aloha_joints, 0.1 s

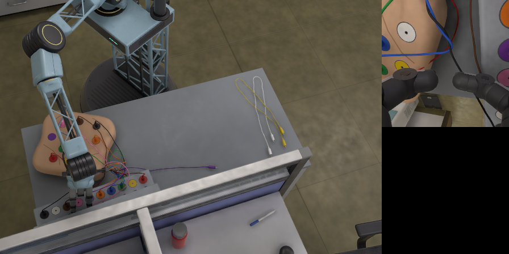R joints -18 68 52 64 -57 87 17, 689 491 142, -3 -31 -95, 62 74 -26, 16, tips 0 -21 158, 30 124 157, 0 19 160, -30 125 157. Torso joints 543. Base. Camera 952 1186 1811, -39 -28 -88, -67 74 6
[-0.318, 1.194, 0.912, 1.118, -0.988, 1.513, 0.305, 0.11, 0.000, -0.021, 0.158, 0.030, 0.124, 0.157, 0.000, 0.019, 0.160, -0.030, 0.125, 0.157, 0.543, 0.000, 0.000, 0.000]

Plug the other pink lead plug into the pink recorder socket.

[-0.311, 1.189, 0.911, 1.128, -0.986, 1.511, 0.305, 0.11, 0.000, -0.021, 0.158, 0.030, 0.127, 0.155, 0.000, 0.019, 0.161, -0.030, 0.124, 0.157, 0.543, 0.000, 0.000, 0.000]
